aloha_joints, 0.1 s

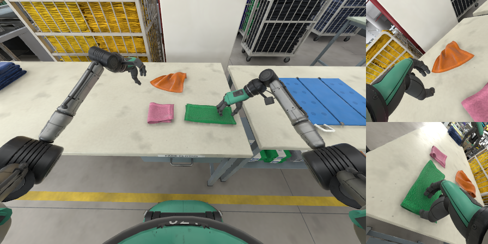R joints 48 33 -27 70 78 -89 -73, 552 -223 820, 0 1 -100, 8 100 1, 42, tips 15 18 124, 23 76 125, 6 75 125, -10 40 66, -21 39 60. L joints 52 33 -31 88 35 -62 17, 678 209 939, 25 -5 -97, -95 17 -25, 42, tips 15 -18 124, 24 -75 125, 6 -75 125, -10 -40 66, -22 -39 59. Torso joints 238. Base. Head 0 45. Camera 137 0 1282, 61 0 -79, 0 -100 0
[0.916, 0.580, -0.543, 1.528, 0.612, -1.087, 0.293, 0.44, 0.015, -0.018, 0.124, 0.024, -0.075, 0.125, 0.006, -0.075, 0.125, -0.010, -0.040, 0.066, -0.022, -0.039, 0.059, 0.845, 0.571, -0.463, 1.222, 1.368, -1.554, -1.273, 0.44, 0.015, 0.018, 0.124, 0.023, 0.076, 0.125, 0.006, 0.075, 0.125, -0.010, 0.040, 0.066, -0.021, 0.039, 0.060, 0.238, 0.000, 0.000, 0.000, 0.001, 0.779]

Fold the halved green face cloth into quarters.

[0.916, 0.580, -0.543, 1.527, 0.612, -1.087, 0.292, 0.44, 0.015, -0.018, 0.124, 0.024, -0.075, 0.125, 0.006, -0.076, 0.126, -0.010, -0.040, 0.066, -0.021, -0.040, 0.058, 0.844, 0.567, -0.465, 1.213, 1.365, -1.548, -1.281, 0.43, 0.015, 0.020, 0.124, 0.023, 0.076, 0.125, 0.006, 0.075, 0.125, -0.010, 0.041, 0.065, -0.021, 0.039, 0.060, 0.238, 0.000, 0.000, 0.000, 0.001, 0.778]
